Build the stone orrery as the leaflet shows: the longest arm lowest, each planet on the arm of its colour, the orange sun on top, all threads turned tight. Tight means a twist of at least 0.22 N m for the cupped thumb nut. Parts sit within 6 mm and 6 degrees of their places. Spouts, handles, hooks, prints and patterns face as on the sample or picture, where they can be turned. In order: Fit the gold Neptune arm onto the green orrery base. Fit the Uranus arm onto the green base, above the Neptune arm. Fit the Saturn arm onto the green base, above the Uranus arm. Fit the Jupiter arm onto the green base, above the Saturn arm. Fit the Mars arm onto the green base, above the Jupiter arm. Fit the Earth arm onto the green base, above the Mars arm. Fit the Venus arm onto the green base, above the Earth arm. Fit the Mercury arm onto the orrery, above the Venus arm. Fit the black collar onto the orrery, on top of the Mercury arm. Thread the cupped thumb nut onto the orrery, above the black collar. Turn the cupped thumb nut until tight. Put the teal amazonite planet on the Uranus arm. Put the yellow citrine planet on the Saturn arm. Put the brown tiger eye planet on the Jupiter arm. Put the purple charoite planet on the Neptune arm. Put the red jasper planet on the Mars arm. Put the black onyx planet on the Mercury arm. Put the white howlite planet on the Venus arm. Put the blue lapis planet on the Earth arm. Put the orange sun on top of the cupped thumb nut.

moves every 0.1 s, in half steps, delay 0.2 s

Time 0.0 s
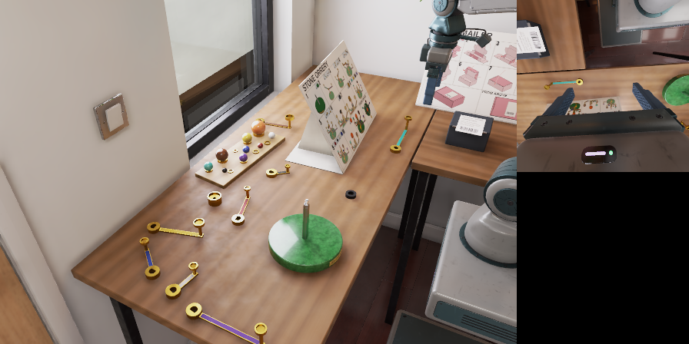C535 R605623503500600500453500412110e644550426

hold
R500492500
R500478500
R499470496
R494472489
R486492469
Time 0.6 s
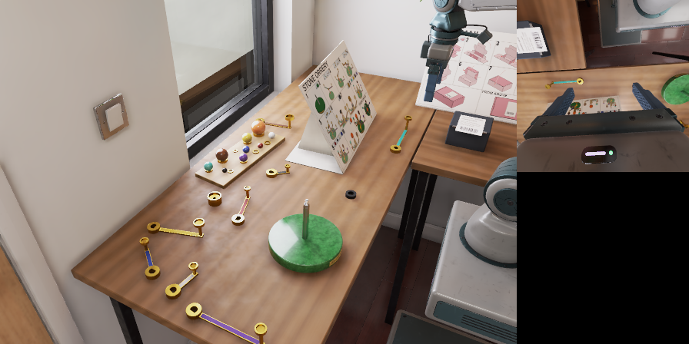C535 R604619503500600500453500412110e645550425

R472522446500500500460
R456542423500500500460
R443550410500500500460
R433552406500500500460
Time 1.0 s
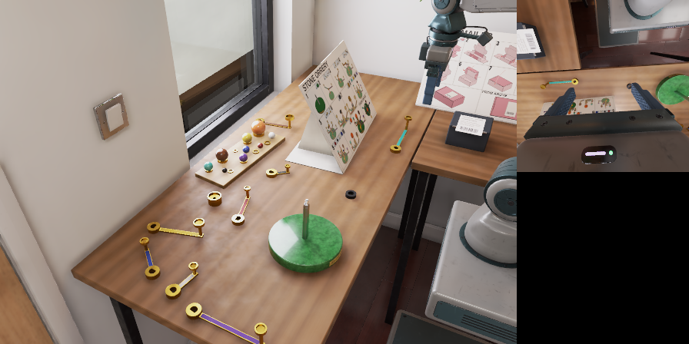C535 R599622492500600500453500412075e650551421

R426550404499500501464
R422546406499500501500
R419544409
R415542410
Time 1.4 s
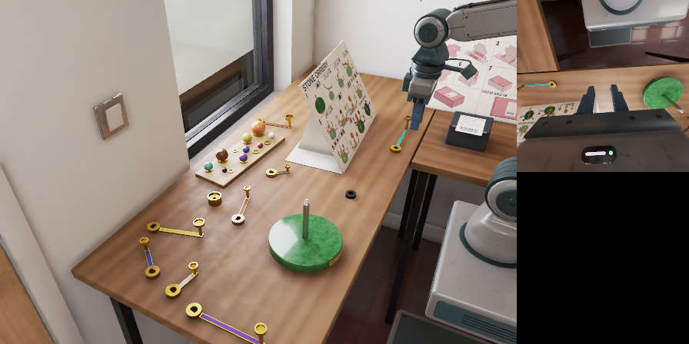C535 R584633472500600500453500412030e651552419

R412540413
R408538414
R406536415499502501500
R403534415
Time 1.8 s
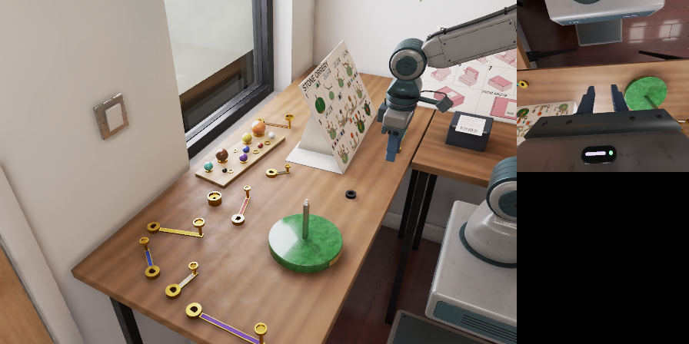C535 R565641453501600500453501412030e642550424

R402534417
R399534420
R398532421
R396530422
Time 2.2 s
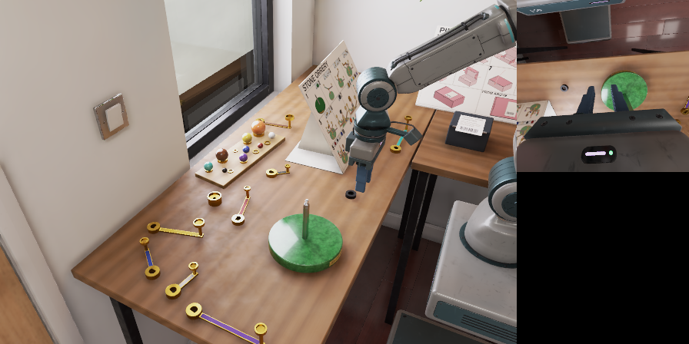C535 R545649435501600500452501412030e623550431

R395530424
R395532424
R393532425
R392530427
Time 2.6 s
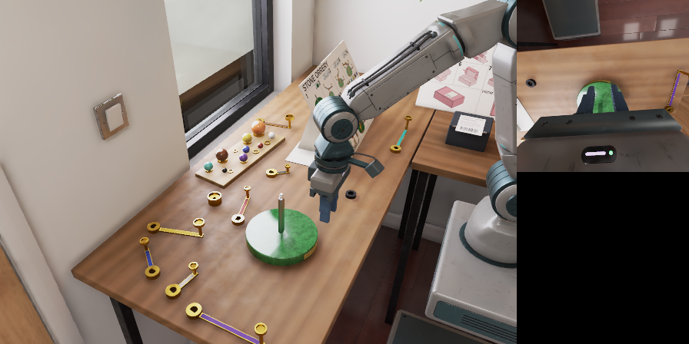C535 R524655418501600500452501412030e600555435

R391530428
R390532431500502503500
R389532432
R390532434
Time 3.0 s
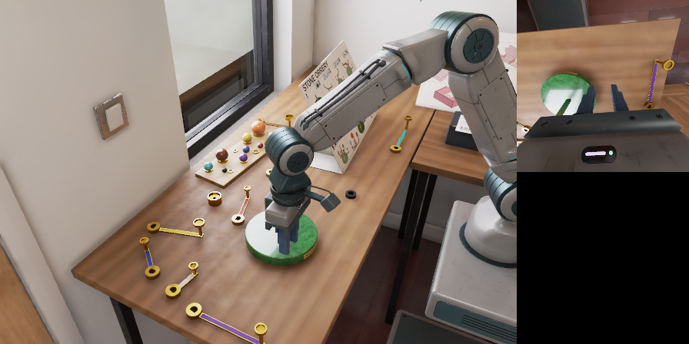C535 R502662402501600500451501413030e577567431

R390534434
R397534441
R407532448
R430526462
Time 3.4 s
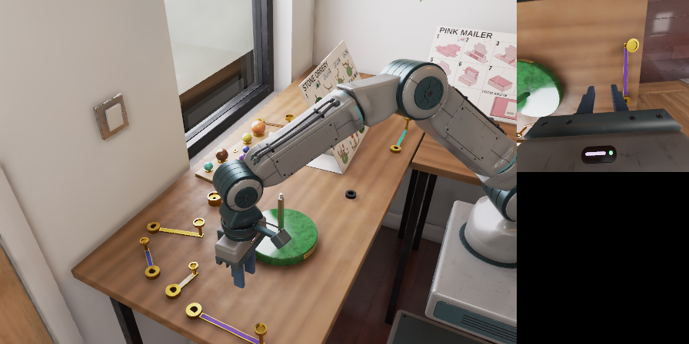C535 R479669387501600500451500413030e557587422

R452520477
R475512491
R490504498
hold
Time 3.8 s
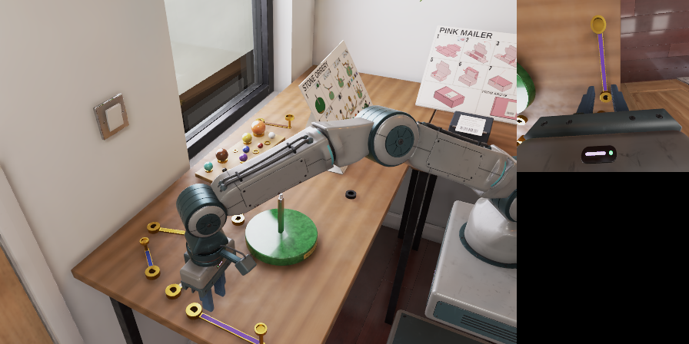C535 R469673381500600500451500413030e549601415

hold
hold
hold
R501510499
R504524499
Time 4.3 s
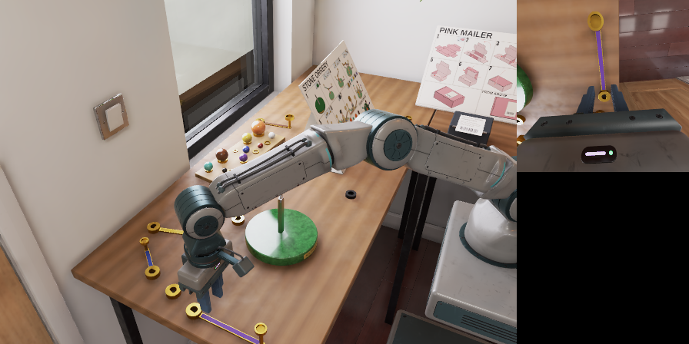C535 R468673381500600500451500413030e549601415

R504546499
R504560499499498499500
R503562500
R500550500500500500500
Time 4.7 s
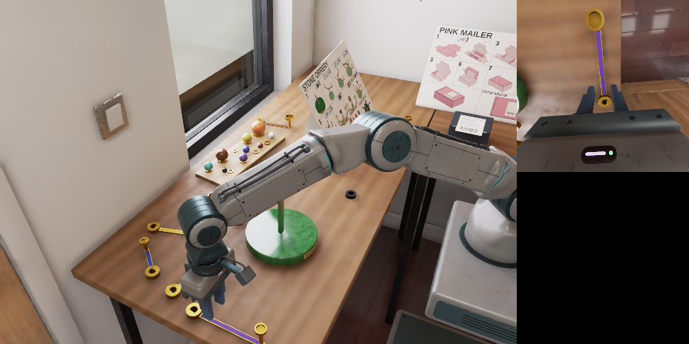C535 R469682381500600500451500413030e548603415

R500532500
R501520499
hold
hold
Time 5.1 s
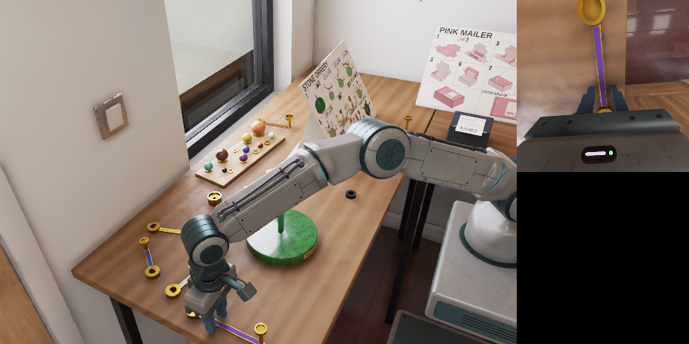C535 R469690381500600500451500413030e547606415

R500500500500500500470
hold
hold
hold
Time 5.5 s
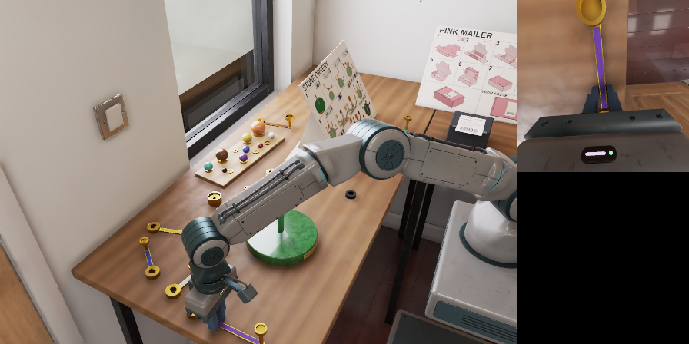C535 R470690381500600500451500413011e547606415

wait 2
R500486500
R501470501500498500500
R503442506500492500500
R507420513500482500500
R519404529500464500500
